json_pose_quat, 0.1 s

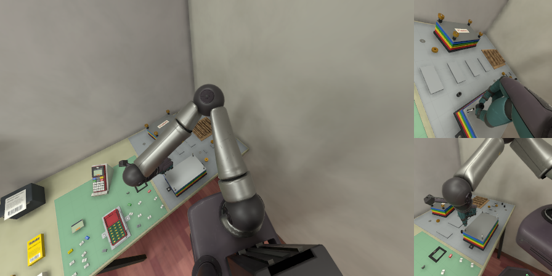R 358 257 980, 0 0 -100, 79 -61 0, 2, tips 15 35 124, 16 59 125, 7 45 63, -10 43 56, -22 42 51. Base. Camera 14 134 1637, 58 -17 -80, -28 -96 0
{"arm": {"position": [0.358, 0.257, 0.980], "rotation": [0.001, -0.897, -0.442, 0.002], "gripper": 0.002, "thumb": [0.015, 0.035, 0.124], "index": [0.016, 0.059, 0.125], "middle": [0.007, 0.045, 0.063], "ring": [-0.010, 0.043, 0.056], "little": [-0.022, 0.042, 0.051]}, "base": [0.000, 0.000, 0.000]}

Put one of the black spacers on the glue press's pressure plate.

{"arm": {"position": [0.357, 0.262, 0.977], "gripper": 0.000, "thumb": [0.017, 0.048, 0.120], "index": [0.018, 0.048, 0.121], "middle": [0.007, 0.044, 0.063]}}
